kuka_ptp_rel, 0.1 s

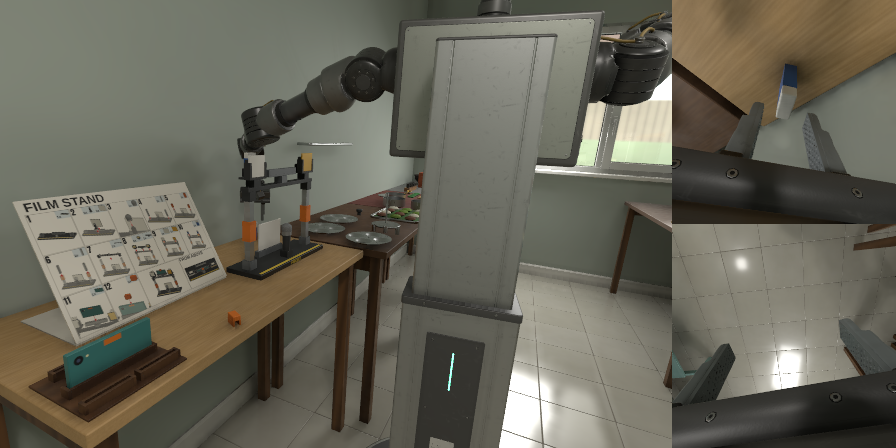R joints 116 30 -116 99 -74 20 157, 543 -250 369, 0 0 -100, 0 100 0, 110. L joints 26 68 -31 47 -58 -11 82, 414 773 90, 23 14 -96, -50 87 0, 42. Torso joints 856. Camera -851 24 417, 93 30 -23, 32 -95 4

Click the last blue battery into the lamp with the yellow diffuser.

R: PTP_REL {A1 -0.02, A2 -0.01, A3 -0.02, A4 -0.06, A5 0.00, A6 0.01, A7 -0.05}
L: PTP_REL {A1 0.21, A2 -0.39, A3 -0.23, A4 -0.72, A5 0.32, A6 0.07, A7 -0.49}
